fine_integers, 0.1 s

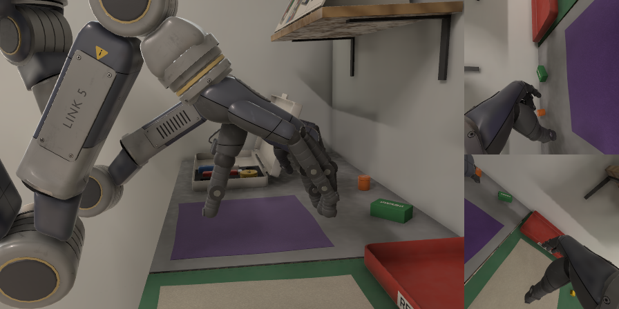R 449 -160 133, 0 0 -100, 100 0 0, 96, tips 15 -12 123, 21 106 124, 4 106 125, -13 107 122, -28 104 102. L 586 186 65, 43 48 -77, -73 68 1, 55, tips 15 1 125, 15 -94 126, 6 -44 74, -10 -40 66, -21 -39 60. Base. Camera 396 -544 274, 5 97 -22, 100 -6 -5
44870,-15968,13261,-22219,-22209,40,9600,1493,-1205,12306,2112,10566,12424,394,10633,12532,-1255,10669,12163,-2816,10436,10223,58575,18641,6488,-9885,22737,3733,5453,1501,56,12463,1467,-9396,12589,575,-4399,7441,-989,-3996,6570,-2138,-3898,5952,0,0,0

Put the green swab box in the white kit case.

44880,-15945,13260,-22221,-22215,24,9600,1492,-1200,12307,2112,10562,12425,393,10631,12533,-1256,10666,12164,-2816,10434,10224,62630,15369,6445,-9627,23462,3211,5450,1509,46,12466,1471,-9416,12586,568,-4402,7456,-989,-3995,6501,-2116,-3892,5895,-2,-4,-1
